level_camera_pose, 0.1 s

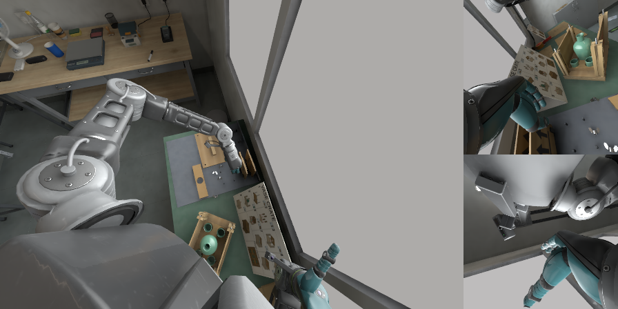R 181 308 -103, 33 -72 62, -31 -70 -64, 96, tips 15 -12 123, 21 106 124, 4 106 125, -13 107 122. L 1 783 232, 1 100 -1, -50 2 87, 22, tips 15 -28 124, 24 -65 125, 7 -66 125, -10 -40 66. Base. Head 45 69. Camera 1014, 0 93 36, 100 0 0
R545577224533428562469430436096t500500500i500500500m500500500r500500500 L500696308501600499450502587022t500500500i500500500m500500500r500500500 B500500500 E500500

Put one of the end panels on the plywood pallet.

L504696311501600499427501568022
